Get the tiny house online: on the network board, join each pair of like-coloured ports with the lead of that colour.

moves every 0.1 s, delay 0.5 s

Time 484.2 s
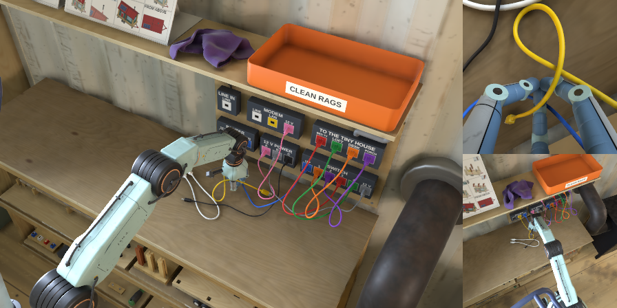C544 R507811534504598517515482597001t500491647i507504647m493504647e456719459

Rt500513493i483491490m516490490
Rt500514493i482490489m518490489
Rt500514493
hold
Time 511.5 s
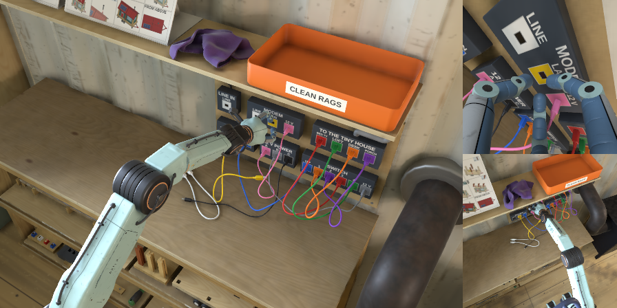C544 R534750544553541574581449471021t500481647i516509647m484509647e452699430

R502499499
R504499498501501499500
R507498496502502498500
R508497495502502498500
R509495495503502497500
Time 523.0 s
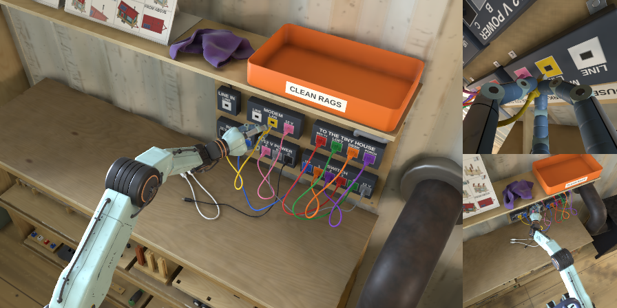C544 R530752541584501555476411538004t500488646i505503643m490508646e445706440

R503500509496496502500t500509496i496497497m510492494
R503500507497497502500t500508496i496497498m509493495
R502500503i496498498
R502500501
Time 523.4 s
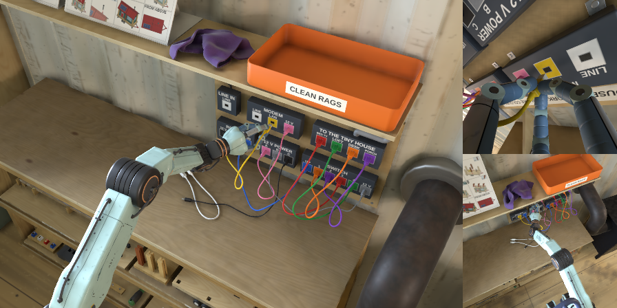C544 R530752542584501555476411538005t500487647i505503643m490508646e445707440

R502500501
R502500501i497498498
R502500501
R502499501
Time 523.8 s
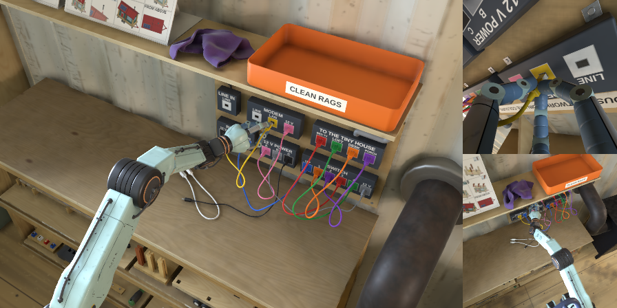C544 R531752544581505558476412541005t500487647i505503644m490508646e446707440

hold
R501500501
R501500502
R501500503
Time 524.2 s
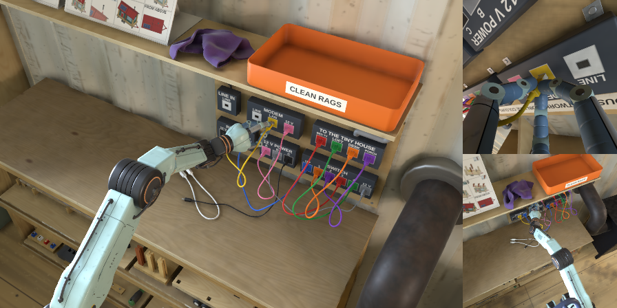C544 R532752545581505558477412541005t500487647i505503644m490508646e446708440

Rt500509496i495497497m510492494
Rt500510495i494496496m511491493
Rm512491493
hold
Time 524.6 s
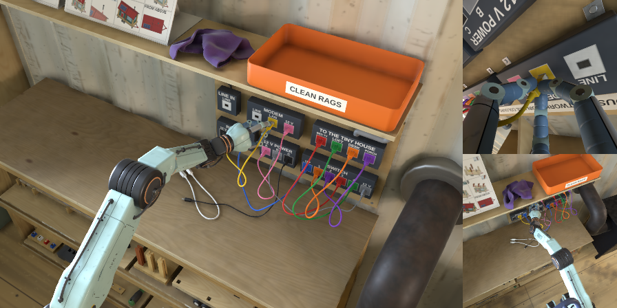C544 R532752545581505558477412541005t500487647i505503644m490508646e446708440

Ri494496496
Rt500512494i492495495m514490492
R501501502500501499500t500513494i491495494m515490491
R500502502
R500502502501501498500t500513493i490494494
R500501502501501498500m515489490
R500500503
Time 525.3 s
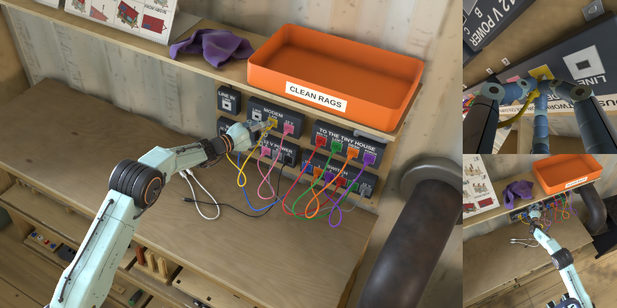C544 R532751545582505558477412541004t500487647i505503643m490508646e446709441

R501499503
R502499502
R503500501
R503501501
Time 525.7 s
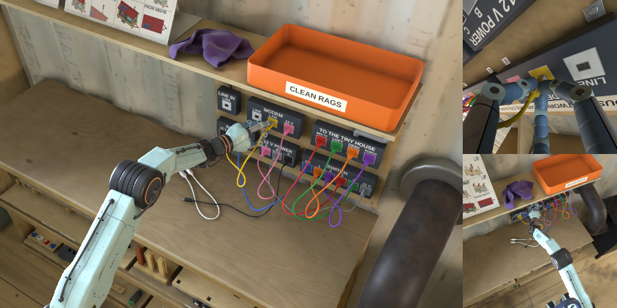C544 R532752546583503556475412540004t500488646i504503643m490508646e446710442

R503502502
R502502502
hold
R502501503
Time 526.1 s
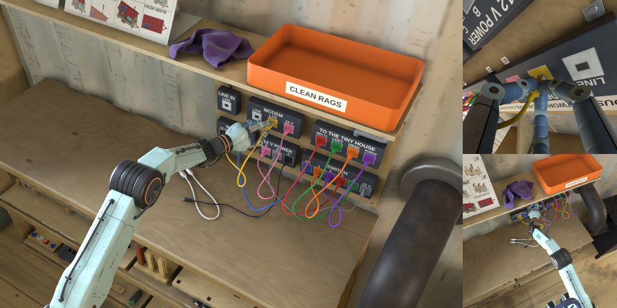C544 R532752546583502556475412540004t500488646i504502643m490507646e446710442

R502500503
hold
R502500502
hold
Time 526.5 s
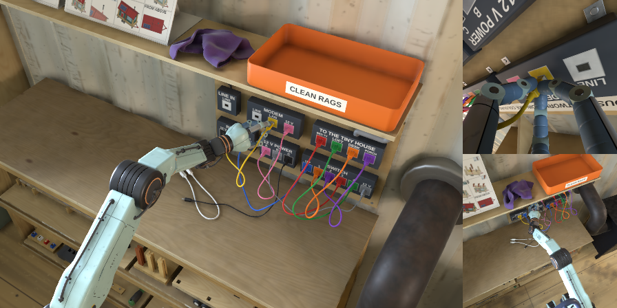C544 R532752546583502556475412540004t500488646i504503643m490507646e446710442

hold
R502501504500501500500t500514493i490494493m517489490
R503501505i489494492m517489489
R504501506
R504501505
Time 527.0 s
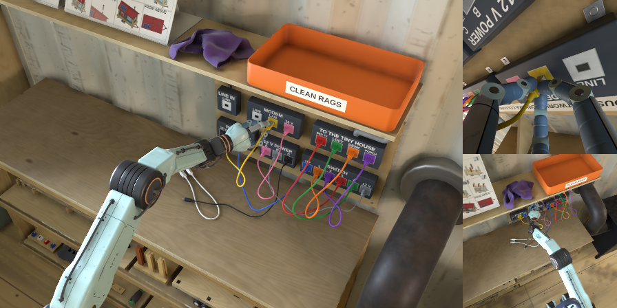C544 R532752546583502556475412540004t500488646i504502643m490507646e446711442

hold
R503501504
hold
hold
